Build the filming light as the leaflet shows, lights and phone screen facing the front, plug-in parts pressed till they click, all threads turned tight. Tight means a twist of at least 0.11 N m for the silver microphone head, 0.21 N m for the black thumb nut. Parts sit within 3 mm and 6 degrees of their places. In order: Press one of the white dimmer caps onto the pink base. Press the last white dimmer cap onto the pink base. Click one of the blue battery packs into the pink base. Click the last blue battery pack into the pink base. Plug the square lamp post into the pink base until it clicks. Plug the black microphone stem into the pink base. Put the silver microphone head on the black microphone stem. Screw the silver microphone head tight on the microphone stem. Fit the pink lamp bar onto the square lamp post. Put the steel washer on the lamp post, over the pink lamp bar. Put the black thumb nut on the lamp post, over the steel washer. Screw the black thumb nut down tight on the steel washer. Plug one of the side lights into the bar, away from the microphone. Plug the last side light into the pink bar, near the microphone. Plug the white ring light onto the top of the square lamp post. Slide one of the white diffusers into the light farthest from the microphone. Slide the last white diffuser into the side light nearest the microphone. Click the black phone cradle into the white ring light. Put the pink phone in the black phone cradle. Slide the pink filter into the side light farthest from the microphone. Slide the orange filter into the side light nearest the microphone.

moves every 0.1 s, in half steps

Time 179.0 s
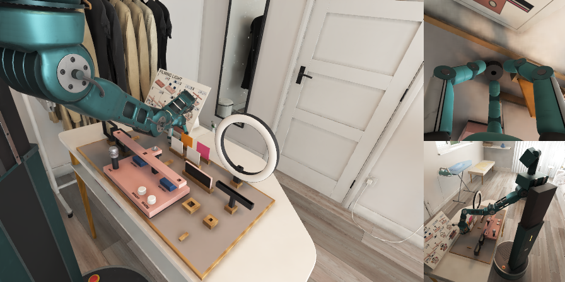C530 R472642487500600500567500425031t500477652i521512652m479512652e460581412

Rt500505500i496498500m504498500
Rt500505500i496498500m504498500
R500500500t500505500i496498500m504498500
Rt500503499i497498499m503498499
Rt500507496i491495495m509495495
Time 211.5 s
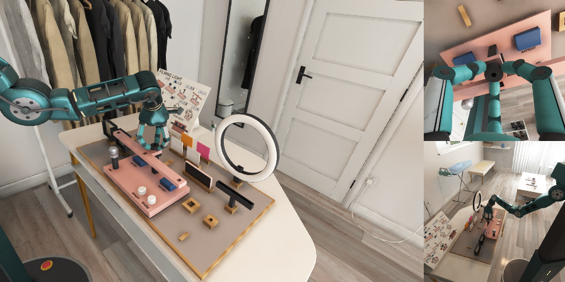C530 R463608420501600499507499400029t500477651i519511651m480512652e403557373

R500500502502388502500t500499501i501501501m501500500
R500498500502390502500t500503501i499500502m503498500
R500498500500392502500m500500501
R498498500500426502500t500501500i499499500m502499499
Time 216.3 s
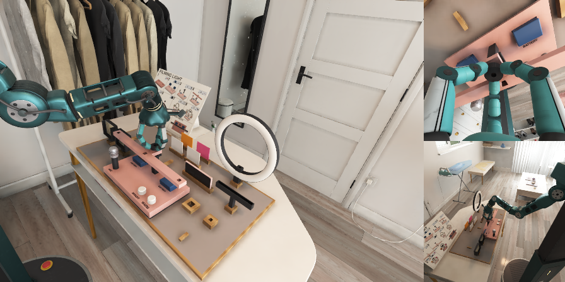C530 R463608420499600499469499405023t500480651i516509651m482510652e401558373

R500496502500604498500t500499500i501500500m499500500
R500496502500536498500t500499500
R500498502500448498500t500498500i501501500m499501500
R502500502500402498500t500498500i501500500m498501500
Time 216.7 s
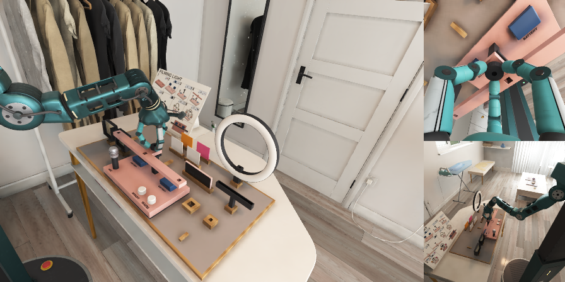C530 R462608420500600499466499406028t500477652i519511652m481511652e398560373

R502500500500390500500t500498500i501500499
R502500500500390500500
R502500500500390500500t500500501i500500501m501499501
R500500500500388502500t500503501i498499501m504498500
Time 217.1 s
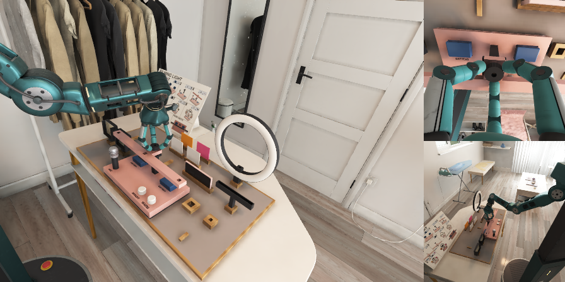C530 R463608420501600499547499412030t500476652i520511652m480512653e409551375

R500498500500396502500t500504501
R500498500502466500500t500505498i494497498m507496497
R502498500500552500500t500512494i485491492m517490491
R502500498500600500500t500516492i480488488m523487486
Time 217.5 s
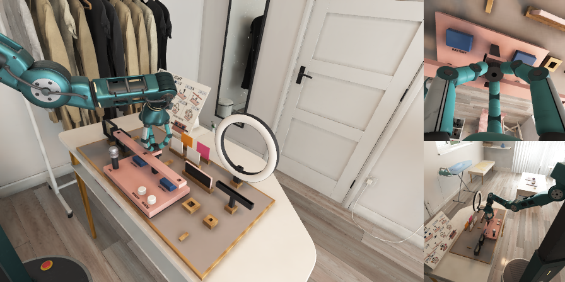C530 R463608420500600499550499413024t500480652i516509651m481511652e413547377

R500498500500610500500t500512494i485491491m519489489
R500498500500610498500t500513494i484491491m520488489
R500498500500610498500t500511495i486492492m517490491
R500498500500610498500t500505498i494496497m507496497
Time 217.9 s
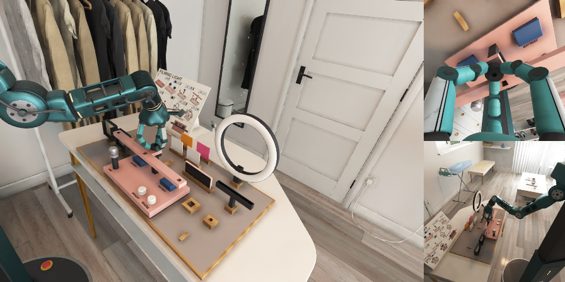C530 R463608420499600499469499405024t500480652i516509651m482511652e401558373

R500498500500604498500t500499500i501500500m499500500
R500496502500536498500
R500498502500448500500t500498500i501501500m499501500
R500500500500402502500t500498500i501501500
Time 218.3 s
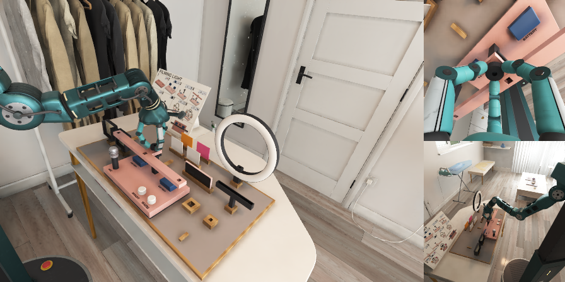C530 R463608420500600499465499406028t500478652i519511652m480512653e398560373

R500502500502390502500t500497500i501501499m498501499
R500502500502388502500
R500500500500388500500t500500501i500500501m501499500
R500498500500388500500t500503501i498499501m503498501
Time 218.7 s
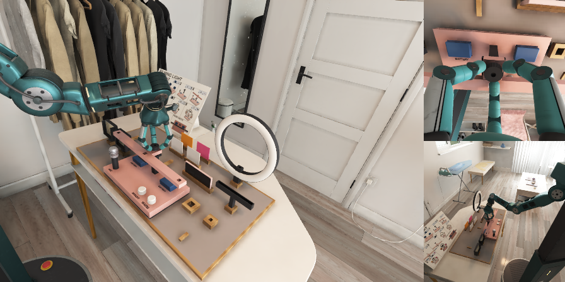C530 R463608420501600499547499412031t500476652i520511652m479512652e410551375

R498498500500392502500t500504501
R498498500502428504500t500502499m502499499
R498498500500472502500t500508496i491495496m510494495
Rt500513493i484491491m517490490
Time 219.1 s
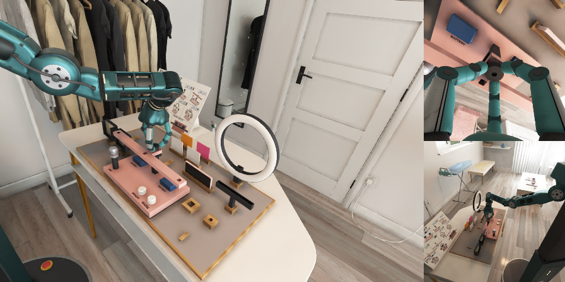C530 R462608420500600500580500440025t500480652i517510652m481511652e418540380

R500498500500500500500t500510496i487493493m514492493
Rt500510495i486492492m515492492
R502498500500504500500t500511495i484491491m516491491
R502498500500538500500
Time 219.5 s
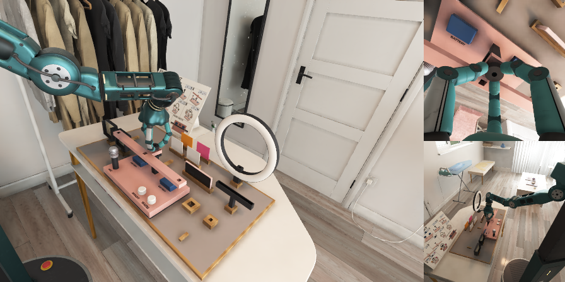C530 R462608420499600500577500436024t500480651i517510651m482511652e418540380

R502498500500582498500
R502498500500606498500t500514494i482490490m519489490
R502498498500610500500t500516493i480489488m521488488
R502498500500610500500t500517492i477487486m524487486
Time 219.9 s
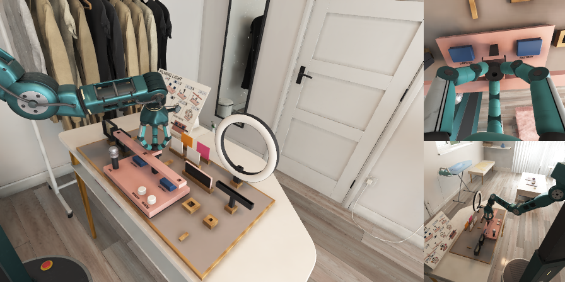C530 R462608420499600499510499400023t500481651i517510651m482510651e407553374

R500498500500610498500t500515493i480489489m520489489
R500498500500610498500t500506497i491495496m509495496
R500498500500604498500t500499500i501500500m499500500
R500498500500534498500t500498500
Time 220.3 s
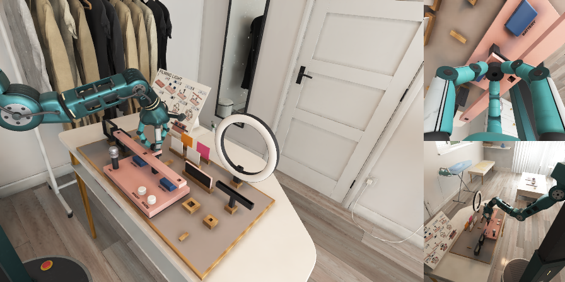C530 R463608420500600500440500420026t500479652i518510652m481511652e397561373

R500498500500448500500t500498500i501501500m499501500
R500500500500402500500t500498500i501501500m499501500
R500502500500388500500t500498500i501501499m498501499
R500502500500388502500
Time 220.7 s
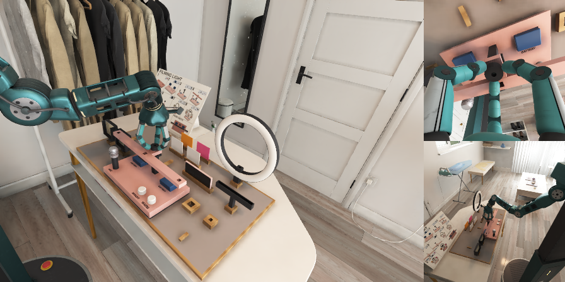C530 R463608420501600499507499400030t500477652i519511652m479512652e403557373

R500500500500388502500t500500501i500500501m501500501
R498500500502388502500t500503501i498499501m502499501
R498498500502396504500m503498501
R498498500500466502500t500502499i497499499m503498499
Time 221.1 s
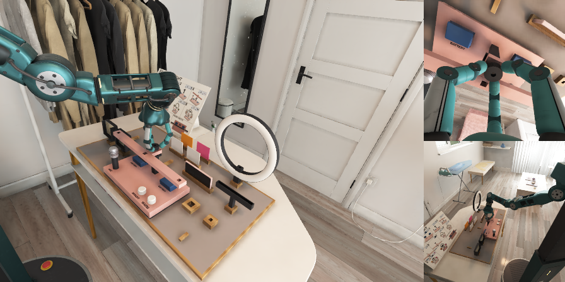C530 R463608421500600500573500431028t500478653i518510652m480512653e416543379

R498498500500552500500t500511495i488493493m513492493
R498500498500600500500t500514493i483490491m519489490
R498498498500610500500m518490490
R498498500500610500500t500515493i483490490m520489489
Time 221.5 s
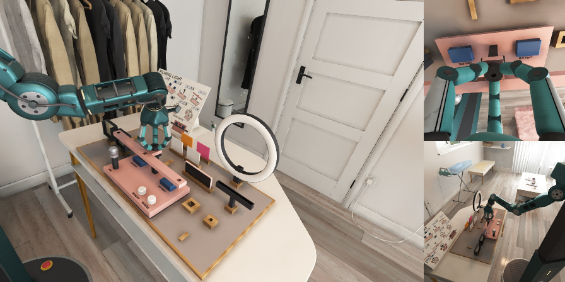C530 R463608420500600499510499401023t500480652i515509651m482511652e407553374

R498498500500612500500t500513494i485491491m517490490
R498496502500612498500t500505498i493496497m508496497
R498496502500604498500t500499500i501500500m499500500
R498496502502536498500t500498500i501501500
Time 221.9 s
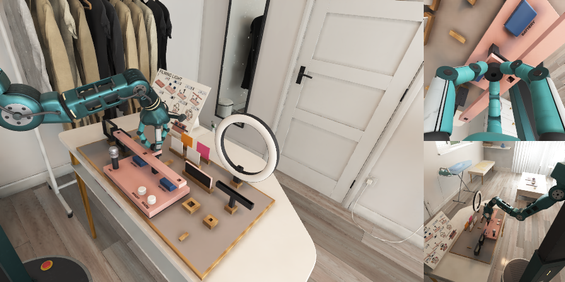C530 R463608420499600500440499420026t500479652i517510652m480511652e397561373

R498498504500448498500t500498500i501501500m499501500
R500500502500402498500t500498500i501501500m498501500
R502500500500390500500t500498500i501501499m498501500
R502500500500388500500
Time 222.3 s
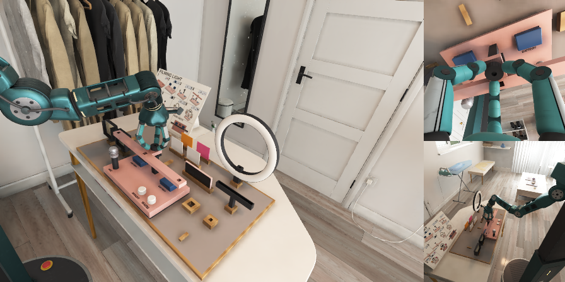C530 R463608420500600499507499400031t500476652i519511651m479512652e403557373

R502498500502390500500t500501500i502501500m501499500
R502498500500390502500t500504500i503501501m504498500
R500498500500396502500
R500498502502466500500i497498500m503498499
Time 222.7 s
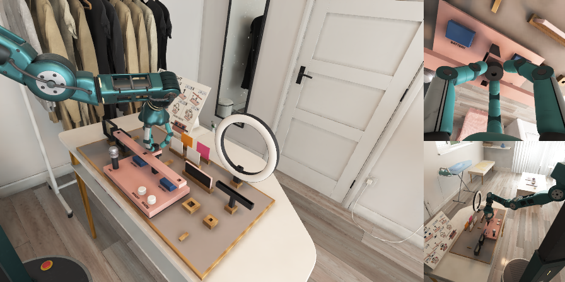C530 R463608420500600500573500432029t500479652i521512652m481511653e416543379

R502500500500554500500t500510495i485491493m514492492
R500500498500600500500t500517491i476486487m524486485
R498498500500610500500t500521488i476486484m527484482
R498498500500610500500t500520489i477487485
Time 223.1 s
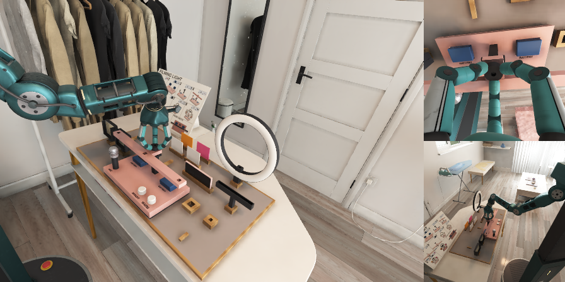C530 R463608420499600499510499401022t500480651i516509650m483510651e407553374

R498498502500610498500t500518491i481489488m522487486
R498498502500612498500t500507497i492495496m510494495
R500498502500606498500t500499500i501500500m499500500
R500498504500536498500t500499500
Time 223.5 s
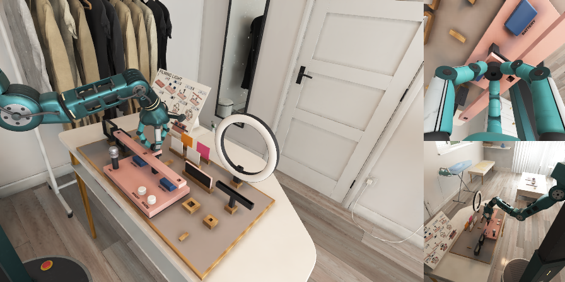C530 R462608420499600500440499420026t500478652i518510651m481511652e397561373

R502498504500448498500t500499500i501501500m499501500
R502500500498402498500t500498500i501500500m499501500
R504500500500390498500
R502500500500388500500i500500499
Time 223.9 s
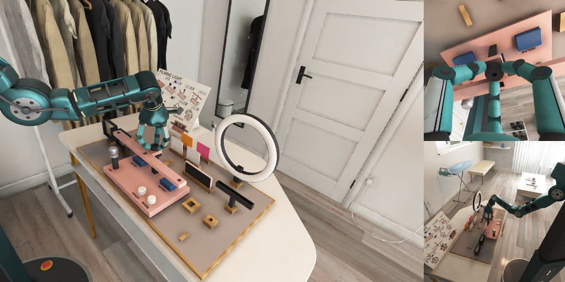C530 R463608420500600499507499400030t500476652i519511651m480512652e403557373

R500498500500390502500t500500501i501501502m499501501
R500498500500390502500t500503501i499499502
R500500500500396502500
R500500500500464502500t500502499i497499499m504498499
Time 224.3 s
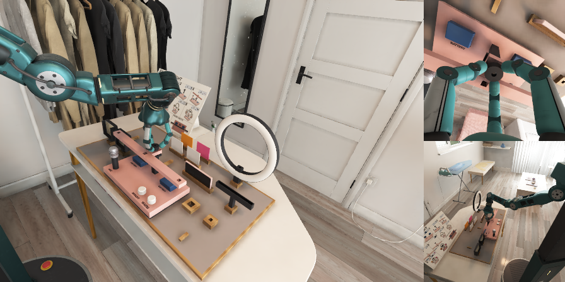C530 R463608421500600500573500432029t500478653i518511653m479512653e416543379

R500500498500552500500t500508496i490494495m512493495
R500500498500600500500t500512494i486492492m517490492
R498498498502610500500t500514494i485491492m518490491
R498498498500612500500t500515493i482489489m521488488
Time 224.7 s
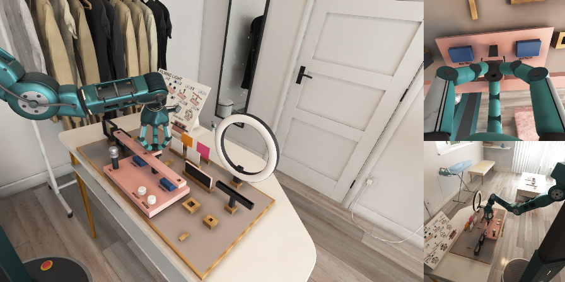C530 R463608420499600500511500401023t500480651i515509651m481511652e408553374

R496498500500610500500t500514493i484490490m519489489
R496496502502588498500t500506498i493496497m508495497
R498498500500500500500t500499500i501500500m499500500
Rt500499500
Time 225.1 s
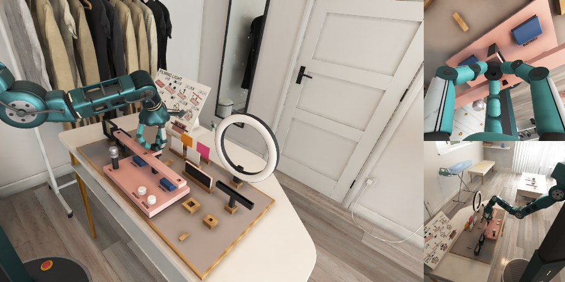C530 R463608420499600499480499402026t500478652i517510652m481511652e401558373

Rt500499499i501500499m498501500
Rt500499499i501501499m498501500
Rt500498500m498501500
Rt500498501i502501501m499500500
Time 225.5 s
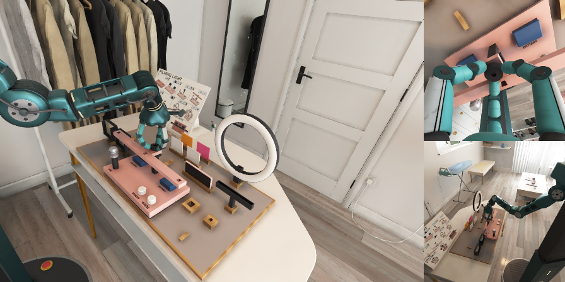C530 R463608420499600499481499402030t500477651i519511651m479512652e402558373

R498500500500500498500t500502501i499499501m504498500
R496502500t500503501
R496500500502502498500t500504500i497498500
R498500500502504498500t500499500i501501500
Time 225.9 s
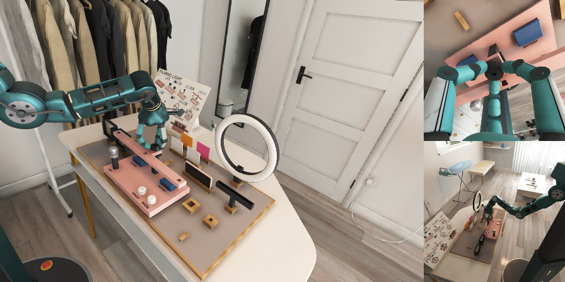C530 R462608420500600500480500402027t500479653i519511652m481511653e401559372

R498500500500512500500t500509496i489494495m511494495
R498500500500526500500t500518491i478488487m521488487
R500500500500536500500i479488488m520489488
R500500502500540500500i480488488m520489488
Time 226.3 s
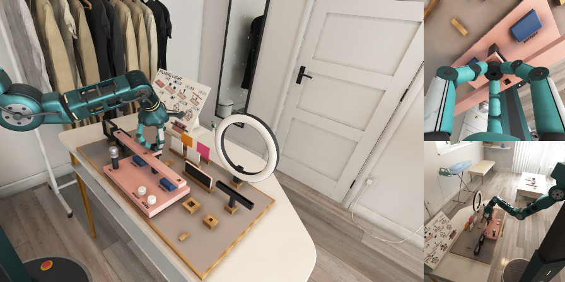C530 R462608420500600500460500408023t500480652i517510651m484510651e398560372

R500498502500542500500t500519490i478487486m522487486
R500498500500542500500t500521489i476486484m525486484
R502500500500532498500t500522488i473484482m525485483
R502498498500516498500t500521489
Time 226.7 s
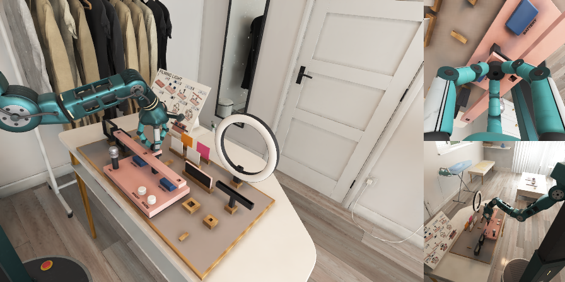C530 R462608421501600500440501420022t500482651i518510652m485509651e395562373

R500498496
hold
hold
Rt500514493i480488488m518490489
Rt500504498i494496497m506497497
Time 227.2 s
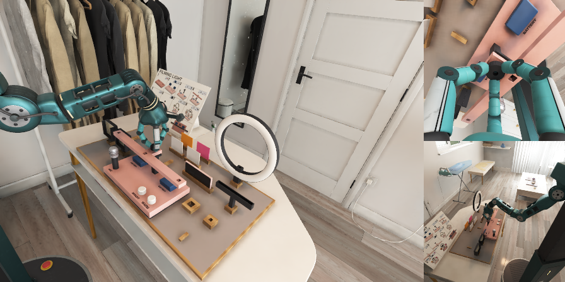C530 R462608421501600500440501420022t500481651i519511652m484509651e395562373

Rt500499500i500500501m499500500
Rt500499500i501500500
Rt500499500i501501500m499501500
Rt500499499i502501499m499501499
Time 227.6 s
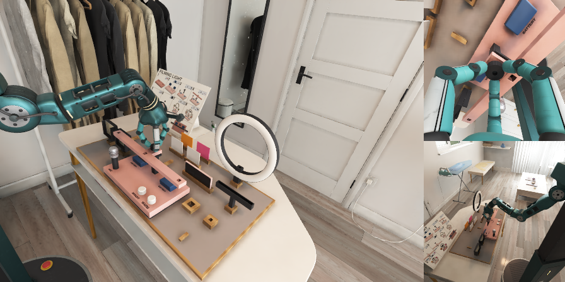C530 R462608420501600501438501421027t500478652i520512652m482510652e395562372

Rt500497499i503502499m497502499
Ri502501500
Rt500498500
Rm498501501
Rt500498501i501500500m498501501
Rm498501501
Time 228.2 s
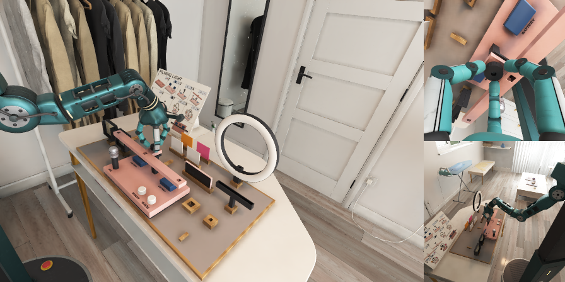C530 R462608420501600500438501421035t500475652i523513652m478513651e395562372

Rt500498501i501501501m498501501
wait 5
R498502500
hold
hold
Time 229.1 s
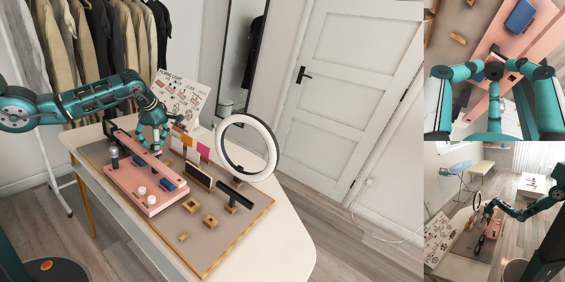C530 R462609420501600500438501421037t500473652i524514653m477513652e395562372

R500498498
R500490498
R500478500t500497500i502501499m497502500
R498464504
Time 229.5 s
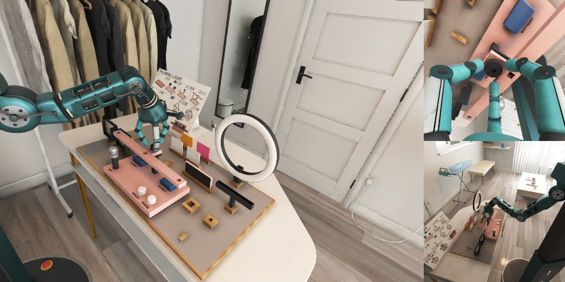C530 R462605420501600500438501421040t500472652i524514652m476514652e395562372

R493454511500496500500t500497500i502501500
R481454528500488498500
R467458549500478498500
R453468566502470498500
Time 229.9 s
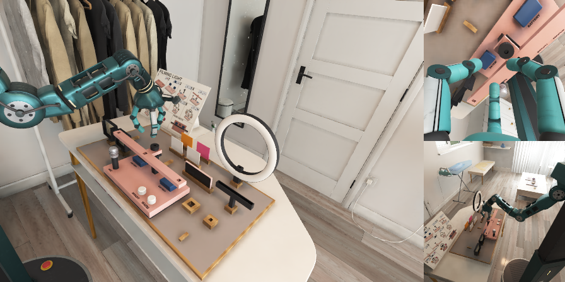C530 R457596428502600501448502414044t500470652i526515653m474515652e395561376

R447480573502468498500
R449490571502468498500
R456494564504470498500
R467496547504478500500
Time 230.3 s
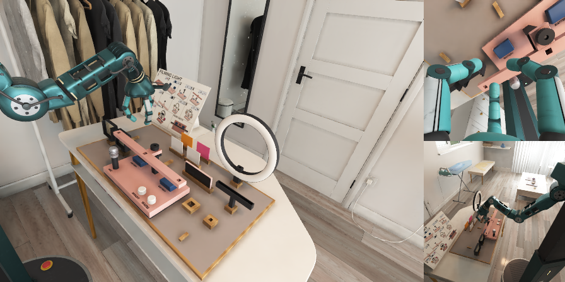C530 R446594443503600504469504405044t500470652i526515653m474515652e393559382

R479498528502488502500
R491500513
R498500504502498500500
hold
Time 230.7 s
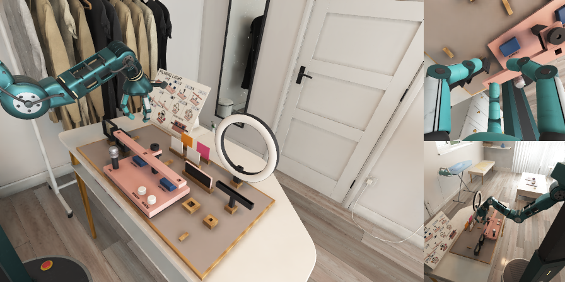C530 R444593445502600505473505404044t500470652i526515653m474515652e393559383

R500500498500500500500
hold
R500510500e500510500
R500526500e500526500
R500540500e500538500
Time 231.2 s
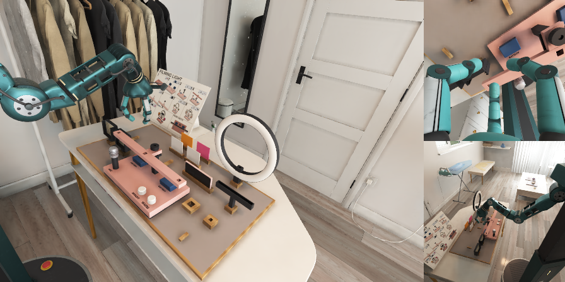C530 R444596445502600504473505404044t500470652i526515653m474515652e393561383

R500542500e500542500
R500532500e500536500
R500516498e500522500
hold
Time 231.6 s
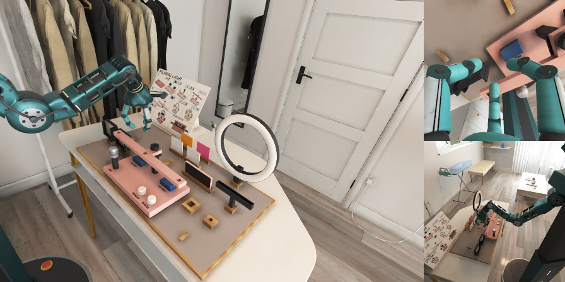C530 R444603445502600504473505404044t500470652i526515653m474515652e393569383

R500500500
hold
hold
R493500507500496500500
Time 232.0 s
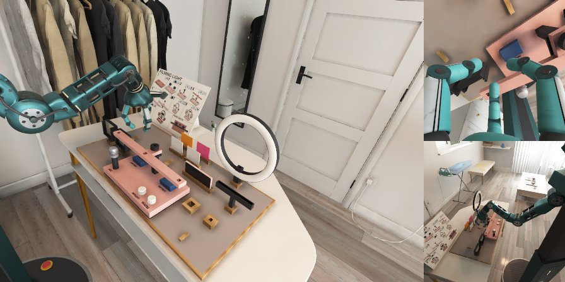C530 R444603445502600504473505404044t500470652i526515653m474515652e393569383

R484500519500490500500
R470500535500480498500
R459502548502472498500
R452504556502468500500
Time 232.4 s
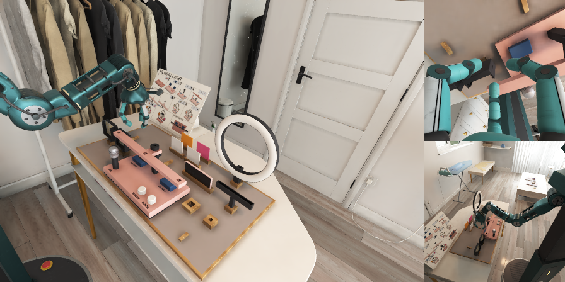C530 R438603452502600505487505401044t500470652i526515653m474515652e391568386

R451506553502468502500
R452516543500468502500
R457526530498468504500
R465536509496468504500
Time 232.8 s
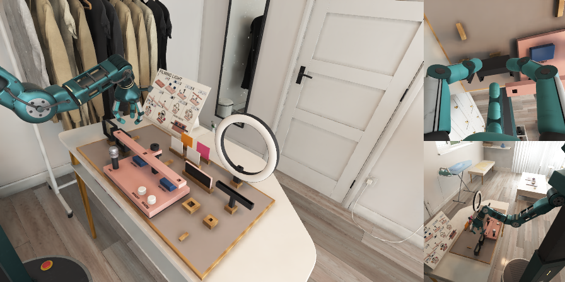C530 R428607462500600504511504401044t500470652i526515653m474515652e390566392

R475538493494468499500
R485532486494476497500
R495522487496484498500
R499512492
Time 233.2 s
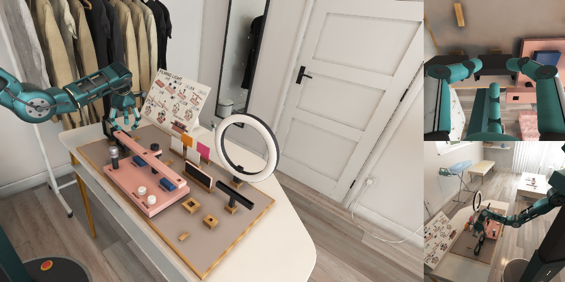C530 R424614460500600500530500405044t500470652i526515653m474515652e389566391

hold
hold
hold
R500506500
R500512498
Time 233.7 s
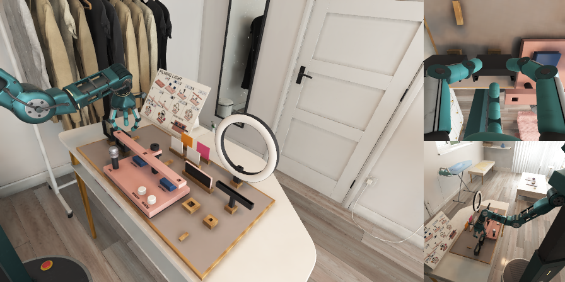C530 R424615460500600500530500405044t500470652i526515653m474515652e389566391

R500522498
R500528498t500502500i497499500m502499500
R500526498498500502500t500505500i496497500m504498500
R500518500i496497500
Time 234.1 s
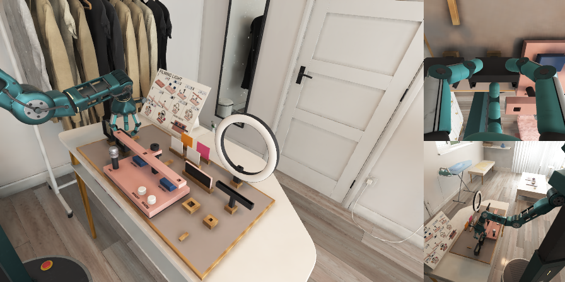C530 R424620459500600499530500405040t500472652i524514653m475514652e389567391

R500508500t500504500i495497500m504498500
R500502500t500504500i495497500m504498500
R500500500t500504500i495497500m504498500
Rt500504500i495497500m504498500
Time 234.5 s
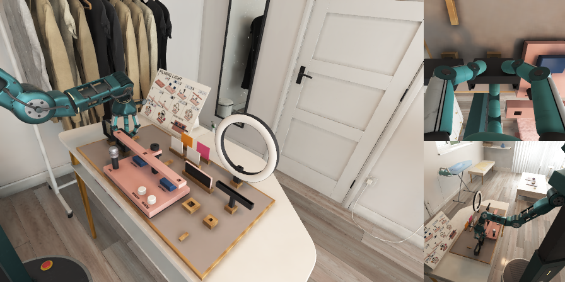C530 R424621459499600499530500405028t500477652i518511653m480512652e389566391

Rt500504500i495497500m504498500
Rt500504500i495497500m504498500
Rt500504500i495497499m499500500
Rt500505500i498499499
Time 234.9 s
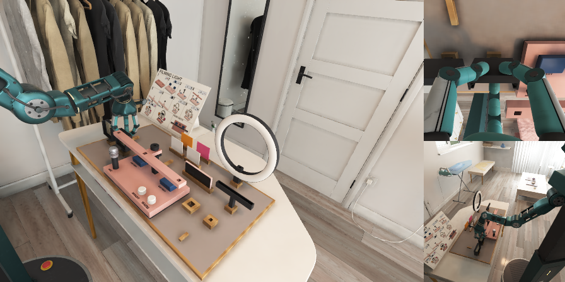C530 R424621459499600499530500405021t500482652i515508653m481511653e389566391

Rt500505500
Rt500505500
Rt500502499i495497498m506497498
Rt500508495i487493493m514492493
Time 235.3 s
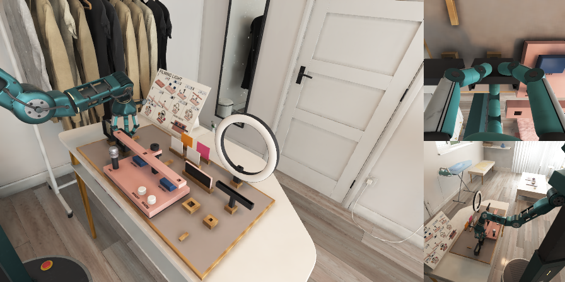C530 R424621459499600499530500405018t500486653i513507652m480512653e389566391

R500498500t500513492i480489488m522488488
R500486500t500515491i480489487m523487486
R500472500t500512493i482490488m524487486
R502466500t500510494i484491489m523487487
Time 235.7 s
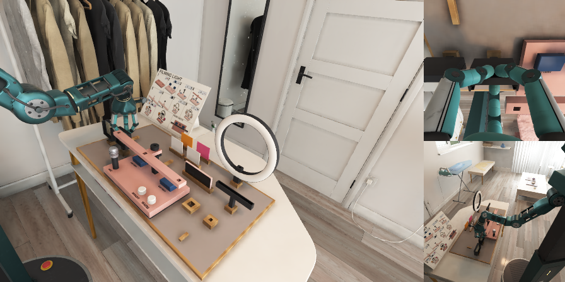C530 R424619459499600499530499405011t500490650i508505650m481511652e389566391

R506464501502500498500
R514462497t500509495i484492489
R529458495500500498500i484492489
R553452489501500494500i484492490
